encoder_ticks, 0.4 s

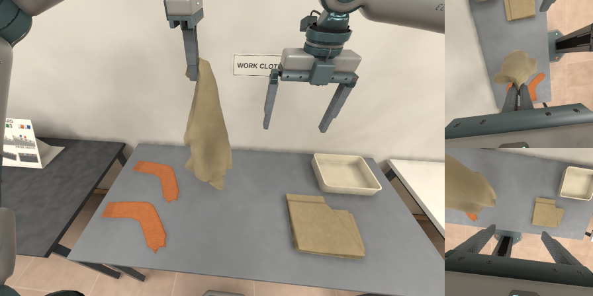R joints 115 35 -88 112 -65 97 -101, 504 -137 1391, 0 0 -100, 0 -100 0, 128. L joints 118 27 -91 86 115 -103 -28, 609 131 1462, 0 0 -100, -100 0 0, 7. Torso joints 930. Base. Head 6 45. Camera 139 8 1657, 70 7 -71, 10 -100 0
3352,2445,1043,3326,1305,3147,901,128,3396,2351,1010,3021,3352,876,1724,7,930,0,0,2048,2113,2557

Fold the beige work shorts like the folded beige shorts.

3352,2445,1043,3326,1305,3147,901,128,3396,2352,1011,3020,3353,876,1724,6,930,0,0,2048,2112,2557
